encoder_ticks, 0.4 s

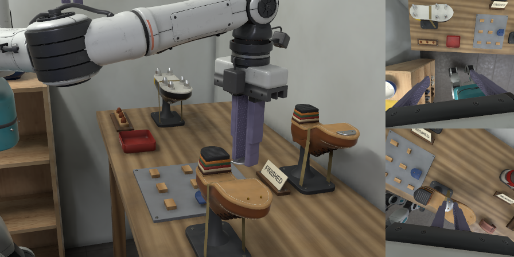R joints 112 72 -103 76 -85 99 -5, 457 -530 215, 1 0 -100, 16 -99 0, 22. L joints 153 35 -111 99 142 -101 59, 336 160 430, 0 0 -100, 0 -100 0, 128. Torso joints 348. Camera 29 -1131 531, 44 83 -34, 88 -47 2
3322,2865,876,2912,1078,3173,1987,22,3788,2450,780,3178,3658,900,2722,128,348

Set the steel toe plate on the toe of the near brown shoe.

3327,2925,884,2899,1048,3189,2134,0,3788,2450,780,3179,3658,900,2722,128,348
